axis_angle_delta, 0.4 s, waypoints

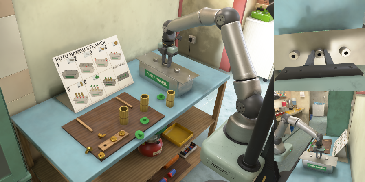R 593 -114 129, 0 0 -100, -100 6 0, 31. Camera -256 1012 896, 57 -59 -57, -71 -70 2

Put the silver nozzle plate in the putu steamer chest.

position: -0.6 0.0 0.0; rotation: -0.15 -0.14 -0.98 0.1; gripper: 2.0
